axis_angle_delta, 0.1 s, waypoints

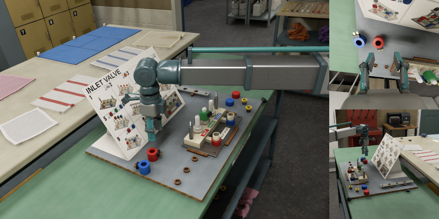R 766 326 122, 0 0 -100, 21 -98 0, 51. Camera 289 939 709, 48 -69 -54, -85 -52 -9

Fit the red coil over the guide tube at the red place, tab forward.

position: 0.9 2.1 -2.6; rotation: 0.12 -0.10 0.99 2.1
